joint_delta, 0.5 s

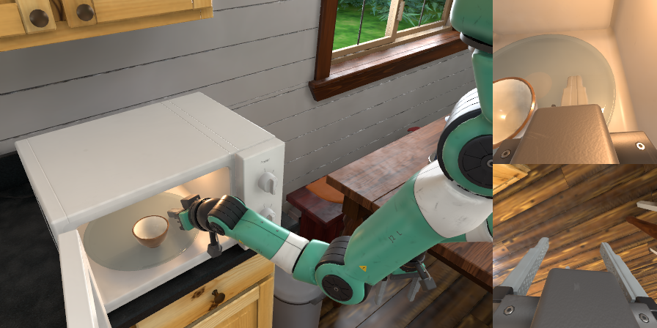R joints -42 33 21 0 -54 42, 273 45 735, 0 0 -100, 0 -100 0, 80. L joints 49 18 81 18 -41 -21, 405 600 980, 70 51 -50, 58 -81 -1, 0. Torso joints 383. Camera -307 503 1573, 83 -10 -55, -12 -99 -1

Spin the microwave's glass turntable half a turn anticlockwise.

R503484535500480497500 L493521460510503493501
